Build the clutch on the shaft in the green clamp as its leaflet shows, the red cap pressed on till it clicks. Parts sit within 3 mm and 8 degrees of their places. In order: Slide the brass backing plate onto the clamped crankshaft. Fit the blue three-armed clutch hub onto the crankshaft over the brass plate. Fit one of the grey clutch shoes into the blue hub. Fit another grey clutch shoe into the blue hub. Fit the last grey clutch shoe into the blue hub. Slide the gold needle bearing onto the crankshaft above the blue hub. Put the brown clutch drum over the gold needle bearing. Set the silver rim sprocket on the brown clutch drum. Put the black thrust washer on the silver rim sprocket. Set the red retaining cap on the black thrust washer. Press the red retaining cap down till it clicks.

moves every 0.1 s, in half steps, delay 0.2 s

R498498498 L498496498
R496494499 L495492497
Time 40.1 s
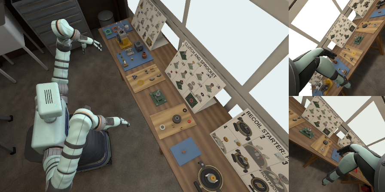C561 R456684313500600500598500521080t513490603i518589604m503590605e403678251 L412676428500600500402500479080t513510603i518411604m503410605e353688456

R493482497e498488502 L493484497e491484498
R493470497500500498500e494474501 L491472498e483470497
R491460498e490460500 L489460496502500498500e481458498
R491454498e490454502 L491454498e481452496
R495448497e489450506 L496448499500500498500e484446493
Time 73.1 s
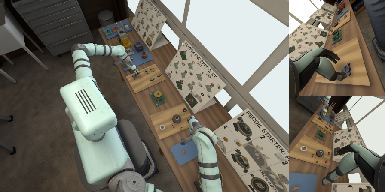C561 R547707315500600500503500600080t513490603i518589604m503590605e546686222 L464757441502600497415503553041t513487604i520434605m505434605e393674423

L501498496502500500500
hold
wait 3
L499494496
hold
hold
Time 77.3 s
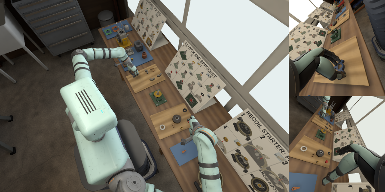C561 R547707315500600500503500600080t513490603i518589604m503590605e546687222 L464757441502600499415502553027t513485605i521445606m505445605e390681422

L501468496e493488497
L506444491500496500500e489478496
Re500498500 L514426481500494498500e487468495
L529424463498490500500e493466495
L546434446498486500500e506464501
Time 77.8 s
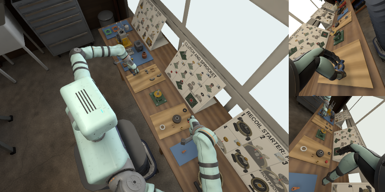C561 R547707315500600500503500600080t513490603i518589604m503590605e546686222 L466747439502600499414503551027t513485605i521445606m505445605e387676421

L560456435498482500500
L567474427498478498500
L570490424498478498500
L570494422500478498500
L572496422500478498500
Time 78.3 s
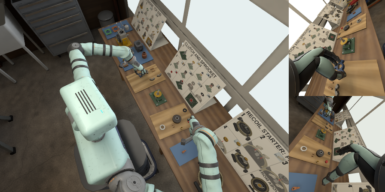C561 R547707314500600500503500600080t513490603i518589604m503590605e546686222 L482737422502600498406502535027t513485605i521445606m505445605e393668423

L572496422498478498500
L572496422498478498500
L570496424498478500500
L564500432498480498500
L550504445500484498500
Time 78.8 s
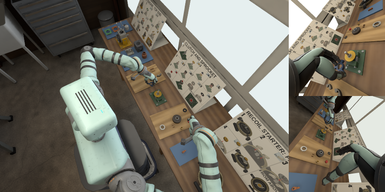C561 R547707315500600500503500600080t513490603i518589604m503590605e546686222 L503737399502600497401502513027t513485605i521445606m505445605e408684427

L530512465500490498500
L511518483
L501512494500498500500
hold
L498498498
